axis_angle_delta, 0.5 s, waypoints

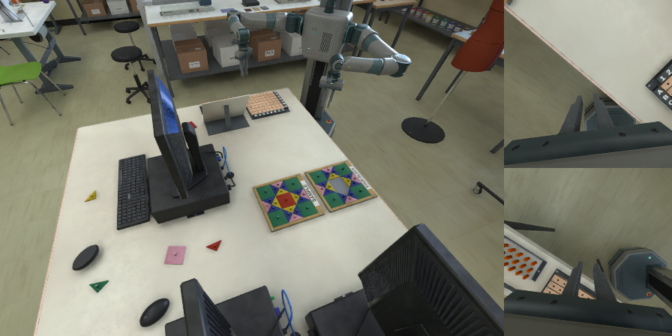R 481 -418 127, 1 1 -100, -96 27 0, 26. L 581 217 129, 0 0 -100, 11 -99 0, 26. Base. Camera 1877 397 959, -57 -31 -76, -48 88 0

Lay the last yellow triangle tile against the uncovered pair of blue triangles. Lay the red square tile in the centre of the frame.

right position: 0.0 0.1 0.0
left position: 0.0 0.1 0.0; rotation: -0.63 0.06 -0.77 0.6
base: -3.1 -7.5 6.0
